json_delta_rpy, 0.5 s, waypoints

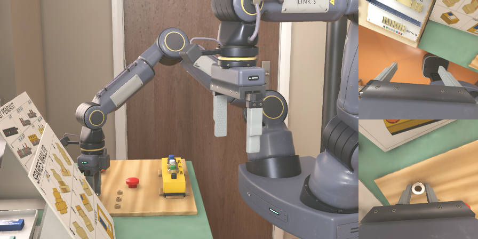R 576 -243 28, 0 0 -100, -55 -84 0, 36. L 449 369 317, 0 0 -100, 0 -100 0, 110. Base. Camera 841 1131 523, -35 -92 -20, -93 36 0

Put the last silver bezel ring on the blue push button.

{"right": {"position": {"x": -2.4, "y": -0.8, "z": 11.7}, "rotation": {"roll": 0.0, "pitch": 0.2, "yaw": 2.0}, "grip": 0.21}, "left": {"rotation": {"roll": 0.0, "pitch": 0.1, "yaw": 0.0}}, "base": {"forward": -0.2, "left": -0.1, "turn_left": 0.0}}
